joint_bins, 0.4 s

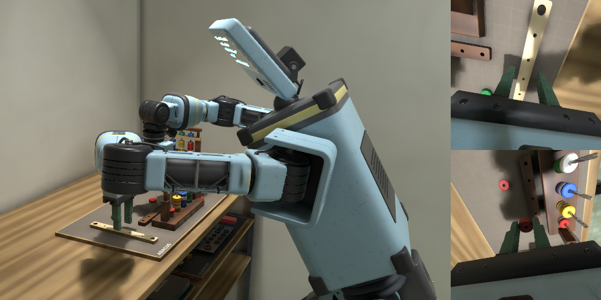R joints 125 9 -86 81 93 -95 -17, 529 9 124, 1 0 -100, -100 1 -1, 25. L joints 128 38 -103 100 93 -81 58, 526 186 48, 0 0 -100, 5 100 0, 40. Torso joints 348. Base. Camera -96 1140 573, 32 -91 -26, -94 -34 5

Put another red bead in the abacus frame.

143 114 139 156 145 119 172 0 130 128 129 128 129 127 128 92 126 128 128 128
